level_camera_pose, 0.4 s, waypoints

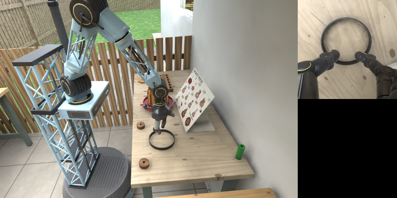R 30 729 800, 1 100 3, 45 -3 89, 32, tips 0 -29 175, 30 122 159, 0 27 178, -30 125 157. Base. Camera 829, -3 54 84, 100 6 0
R507682450501600503545497589032t500500500i500500500m500500500r500500500 B500500500

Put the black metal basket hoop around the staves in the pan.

R507684450500600501545499589032i500503497
